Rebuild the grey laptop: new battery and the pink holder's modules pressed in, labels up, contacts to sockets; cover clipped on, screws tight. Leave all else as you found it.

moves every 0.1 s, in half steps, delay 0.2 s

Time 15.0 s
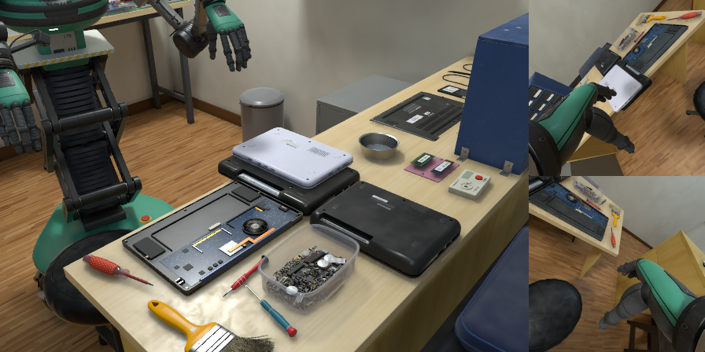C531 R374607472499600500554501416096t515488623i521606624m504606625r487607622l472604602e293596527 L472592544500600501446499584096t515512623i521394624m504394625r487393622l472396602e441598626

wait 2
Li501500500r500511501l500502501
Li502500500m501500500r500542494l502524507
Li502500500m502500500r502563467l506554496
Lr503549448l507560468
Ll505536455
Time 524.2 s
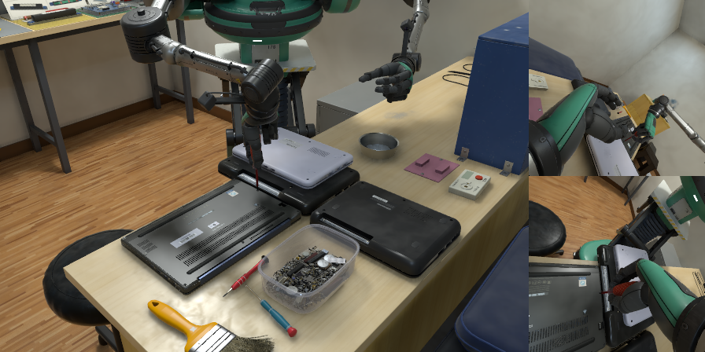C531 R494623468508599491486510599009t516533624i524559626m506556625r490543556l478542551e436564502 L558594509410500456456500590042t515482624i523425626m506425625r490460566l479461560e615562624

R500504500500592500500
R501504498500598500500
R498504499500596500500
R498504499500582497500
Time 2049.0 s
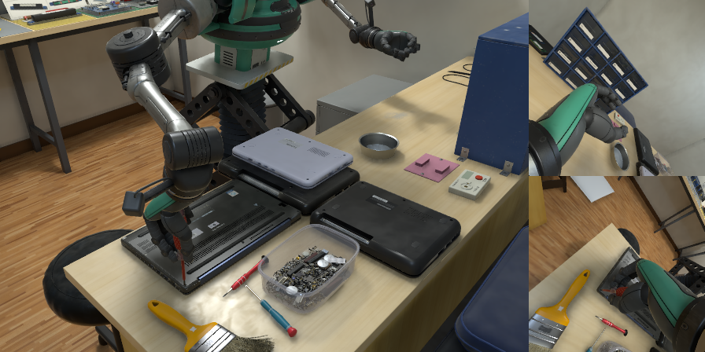C531 R463625396522598496422520560010t515533624i524558625m506556625r490544556l478542550e442564460 L590595575479500402402500521042t515482624i523425626m506425625r490460566l479461560e535562691

R503510500503528500500
R501510498503528500500e514502496
hold
R500510500500506500500
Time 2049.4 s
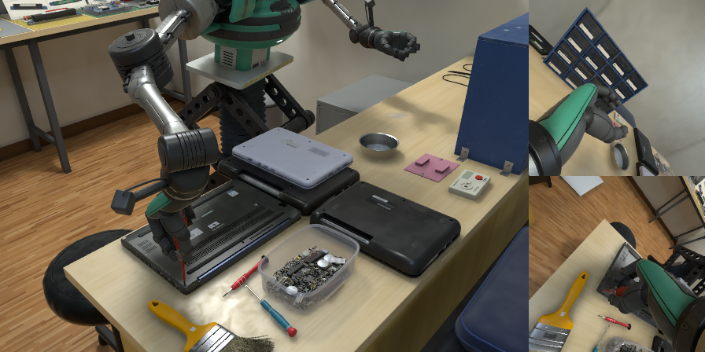C531 R463625396521598493432520571010t515533624i524559625m506557625r490544556l478542550e443565460 L590595575479500402402500521042t515482624i523425626m506425625r490460566l479461560e535562691

hold
hold
R501510498502512501500
R501510498502524501500
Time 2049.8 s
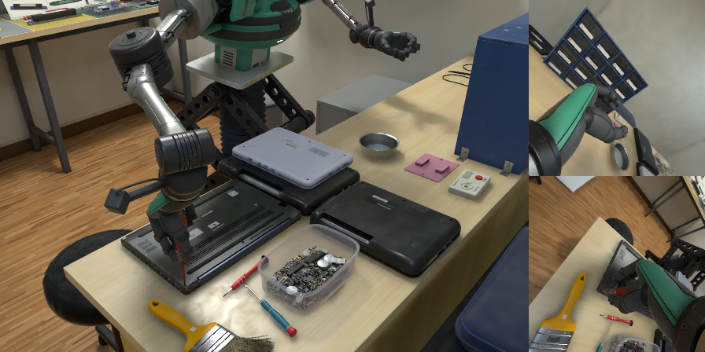C531 R463625396521598492436520574010t515533624i524558625m506557625r490544556l478542550e443564460 L590594575478500402402500522042t515482624i523425626m506425625r490460566l479461560e535562691

R501510498501528498500
R501510498501526498500
R501510498500518500500
hold
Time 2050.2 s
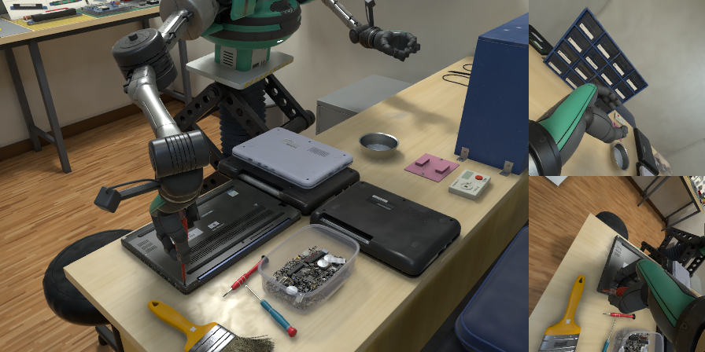C531 R463625396519598489448520583010t515533624i524559625m506557625r490544556l478542550e445565459 L590595575479500402402500521042t515482624i523425626m506425625r490460566l479461560e535562691

hold
R501510498500512500500
R501510498500524500500
R501510498501528498500
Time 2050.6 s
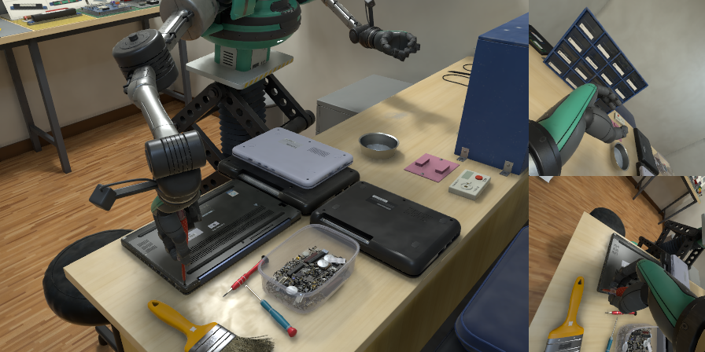C531 R463625396518598488454520586010t515533624i524559625m506557625r490544556l478542550e445565459 L590595575479500402402500521042t515482624i523425626m506425625r490460566l479461560e535562691

R501508496501526498500
R501508498502518501500t501522492m500493497
R501510498
hold
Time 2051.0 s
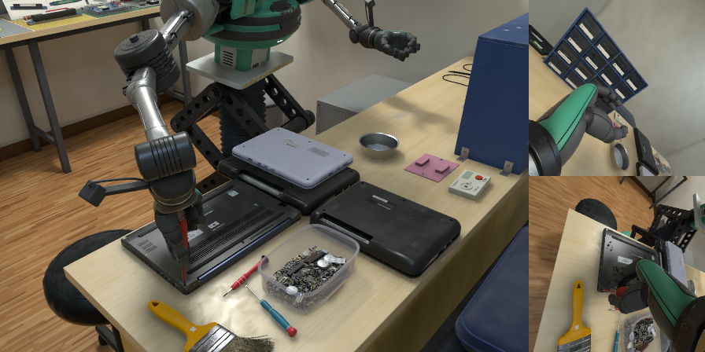C531 R463625396516598485471519594010t515533624i524559625m506557625r490544556l478542550e446565459 L590595575479500402402500521042t515482624i523425626m506425625r490460566l479461560e535562691

hold
R500508497500512500500
R500508497501522498500
R500508497501528498500
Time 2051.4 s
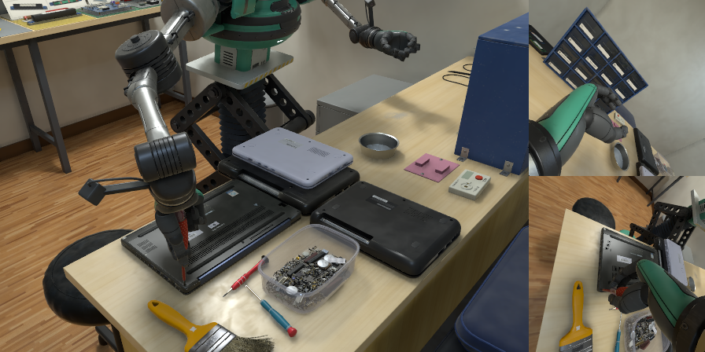C531 R464625396515598484473519594010t515533624i524559625m506557625r490544556l478542550e447566459 L590595575479500402402500521042t515482624i523425626m506425625r490460566l479461560e535562691

R498508499500528500500
R500508500500518500500
hold
hold
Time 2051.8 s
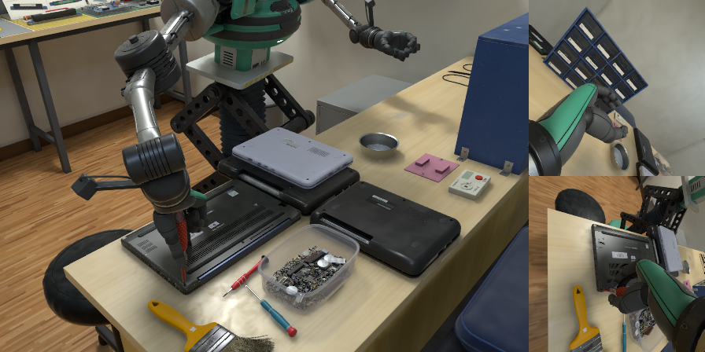C531 R463625395512598482491519598010t515533624i524559625m506557625r490544556l478542550e446566459 L590595575479500402402500521042t515482624i523425626m506425625r490460566l479461560e535562691

R498510499500512500500
R498510499500524500500
R498510499500528500500
R500510497502526501500
